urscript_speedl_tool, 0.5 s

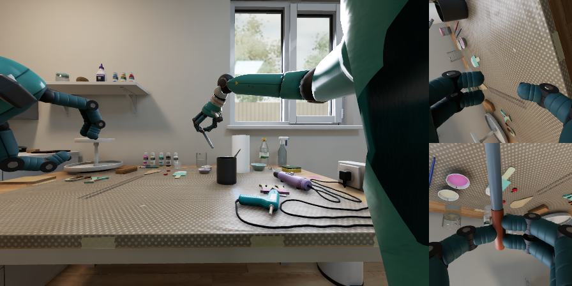R -61 -49 668, -46 74 49, -78 -8 -62, 5, tips 0 -12 129, 12 9 131, -12 9 130. L -236 10 254, 21 60 77, -41 77 -49, 34, tips 0 26 130, 12 -25 130, -12 -25 130. Camera 192, 0 1 100, 100 0 0

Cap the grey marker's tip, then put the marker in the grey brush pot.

speedl(in_tool([-0.083, -0.195, 0.030, 0.34, -0.42, 0.16]), a=5) # right
rq_move(255) # right
set_thumb([0.000, 0.000, 0.000]) # right
set_index([0.000, 0.000, 0.000]) # right
set_middle([0.000, 0.000, 0.000]) # right
speedl(in_tool([0.000, 0.000, 0.000, 0.00, 0.00, 0.00]), a=5) # left
rq_move(186) # left
set_thumb([0.000, 0.000, 0.000]) # left
set_index([0.000, 0.000, 0.000]) # left
set_middle([0.000, 0.000, 0.000]) # left
